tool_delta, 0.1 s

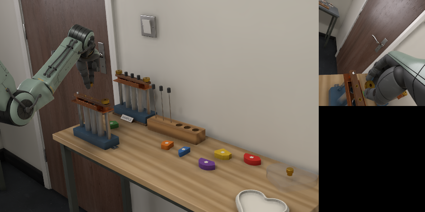R -297 516 1625, 1 98 18, -4 -18 98, 18, tips 19 36 149, 31 73 150, 8 74 150, -14 52 68. Base. Camera 749, -2 36 93, 100 5 0

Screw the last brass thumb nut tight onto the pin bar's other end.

R533532502513502491485t502520494i499490497m500492497r500500500 B500500500
